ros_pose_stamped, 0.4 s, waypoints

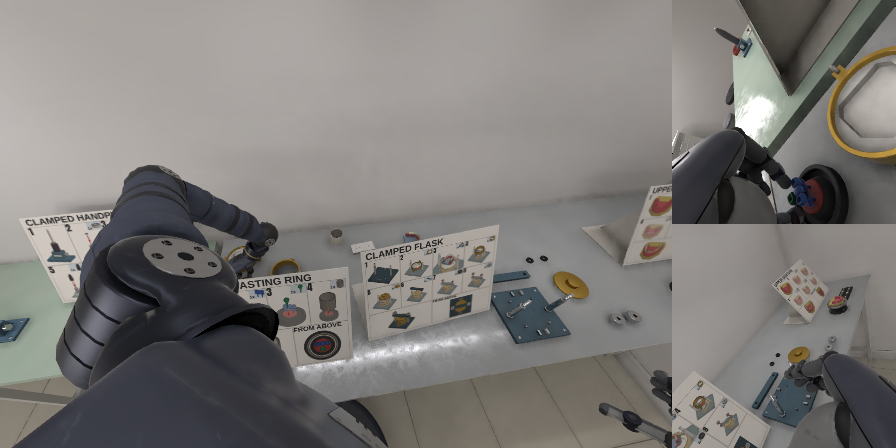R 430 -254 361, 41 73 -55, 86 -51 -2, 96, tips 15 -12 123, 21 106 124, 4 106 125, -13 107 122, -28 104 102. L 187 545 45, -26 -20 -94, 75 -65 -7, 10, tips 15 -29 124, 15 -65 125, 7 -44 73, -10 -40 66, -21 -39 59. Base. Head 41 49. Camera 109 52 787, 50 43 -75, 66 -75 0
right_pose: {position: {x: 0.4303, y: -0.2537, z: 0.3607}, orientation: {x: -0.766, y: -0.432, z: -0.408, w: 0.244}}
right_gripper: {position: 0.0960}
right_thumb: {thumb_x: 0.0149, thumb_y: -0.0120, thumb_z: 0.1231}
right_index: {index_x: 0.0211, index_y: 0.1056, index_z: 0.1242}
right_middle: {middle_x: 0.0039, middle_y: 0.1063, middle_z: 0.1253}
right_ring: {ring_x: -0.0125, ring_y: 0.1067, ring_z: 0.1216}
right_little: {little_x: -0.0281, little_y: 0.1044, little_z: 0.1022}
left_pose: {position: {x: 0.1865, y: 0.5453, z: 0.0445}, orientation: {x: 0.894, y: 0.415, z: -0.165, w: 0.037}}
left_gripper: {position: 0.0102}
left_thumb: {thumb_x: 0.0150, thumb_y: -0.0292, thumb_z: 0.1243}
left_index: {index_x: 0.0152, index_y: -0.0647, index_z: 0.1255}
left_middle: {middle_x: 0.0066, middle_y: -0.0440, middle_z: 0.0731}
left_ring: {ring_x: -0.0095, ring_y: -0.0398, ring_z: 0.0656}
left_little: {little_x: -0.0215, little_y: -0.0390, little_z: 0.0594}
base: {forward: 0.0000, left: 0.0000, turn_left: 0.000}
head: {pan: 0.720, tilt: 0.852}

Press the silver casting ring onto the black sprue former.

right_pose: {position: {x: 0.4305, y: -0.2537, z: 0.3606}, orientation: {x: -0.766, y: -0.432, z: -0.408, w: 0.244}}
left_pose: {position: {x: 0.1913, y: 0.5399, z: 0.0698}, orientation: {x: 0.880, y: 0.444, z: -0.163, w: 0.047}}
left_gripper: {position: 0.0422}
left_thumb: {thumb_x: 0.0150, thumb_y: -0.0047, thumb_z: 0.1244}
left_index: {index_x: 0.0152, index_y: -0.0882, index_z: 0.1255}
left_middle: {middle_x: 0.0066, middle_y: -0.0441, middle_z: 0.0742}
left_ring: {ring_x: -0.0095, ring_y: -0.0396, ring_z: 0.0656}
left_little: {little_x: -0.0213, little_y: -0.0391, little_z: 0.0595}
head: {pan: 0.718, tilt: 0.851}
